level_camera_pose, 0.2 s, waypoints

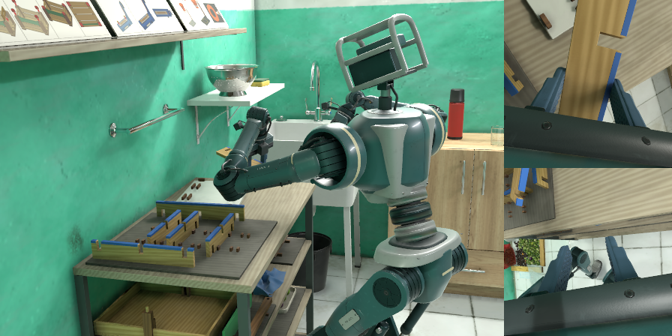R 250 465 2021, -58 77 -27, 12 40 91, 44. L -3 505 1922, -6 91 42, 80 -21 57, 55. Base. Camera 681, -1 26 97, 100 3 0
R563616755442577473512540591044 L499626730494591542580479557055 B500500500

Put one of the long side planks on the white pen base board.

R548615752439571464515555582044 L502625727497589546569468565045
